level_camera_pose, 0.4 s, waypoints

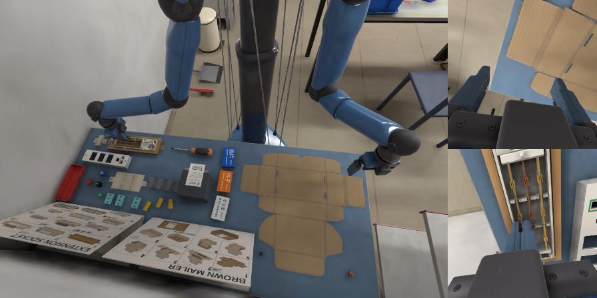R -573 887 523, 0 100 0, -17 0 -99, 4. L 441 814 287, 0 100 0, -100 0 -2, 94. Base. Camera 921, -9 89 44, 99 10 0
R357722381500600500483500401004 L610703322500600500400500498094 B500500500

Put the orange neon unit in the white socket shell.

R361710377500600500482500402007
